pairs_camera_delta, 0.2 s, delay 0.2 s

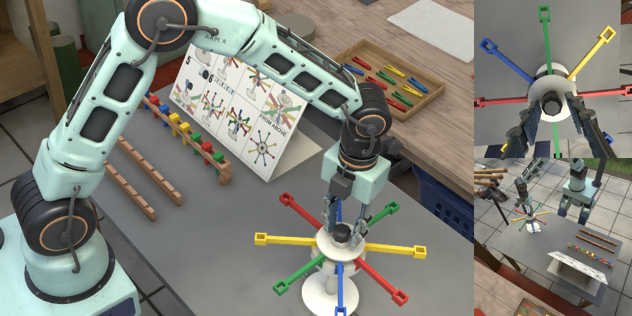R 193 127 1187, -1 71 71, 76 47 -46, 44. Base. Camera 1152, 0 -70 -71

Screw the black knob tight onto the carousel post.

position x=-1 y=-1 z=+1 rotation rx=+0.5 ry=-34.0 rz=-34.1 | base forward=+0 left=+0 turn_left=+0.0
